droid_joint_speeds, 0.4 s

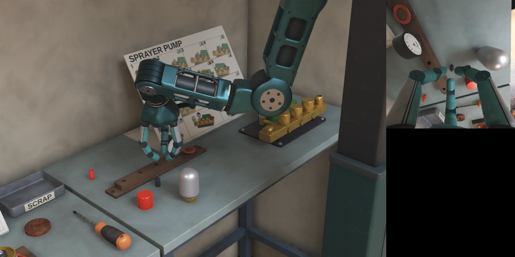R joints -49 8 100 -42 -108 -97, 354 205 88, 0 -1 -100, -67 74 0, 20, tips 0 -18 152, 16 9 152, -16 9 152. Torso joints 811. Base. Camera -556 896 707, 68 -59 -44, -67 -74 -3

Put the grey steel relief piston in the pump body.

[-0.07, 0.07, -0.20, 0.02, 0.09, 0.10, 0.86, 0.000, 0.000, 0.000, 0.000, 0.000, 0.000, 0.000, 0.000, 0.000, 0.000, 0.000, 0.000, 0.000]
